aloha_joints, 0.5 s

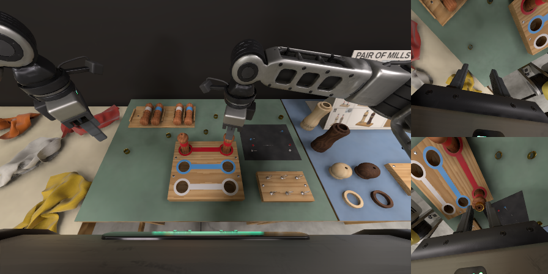R joints 80 31 -83 114 83 -95 6, 371 -76 147, 0 0 -100, 97 -24 0, 29. L joints 54 69 -43 127 88 -108 2, 340 291 196, 0 0 -100, -76 -64 0, 50. Torso joints 473. Base. Head 0 55. Camera 112 0 485, 57 0 -82, 0 -100 0
[0.944, 1.204, -0.747, 2.211, 1.531, -1.879, 0.040, 0.45, 1.401, 0.542, -1.454, 1.990, 1.449, -1.653, 0.107, 0.26, 0.473, 0.000, 0.000, 0.000, 0.000, 0.959]

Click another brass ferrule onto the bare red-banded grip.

[0.944, 1.205, -0.747, 2.211, 1.531, -1.879, 0.040, 0.45, 1.427, 0.444, -1.441, 1.698, 1.449, -1.659, -0.101, 0.38, 0.473, 0.000, 0.000, 0.000, 0.000, 0.958]
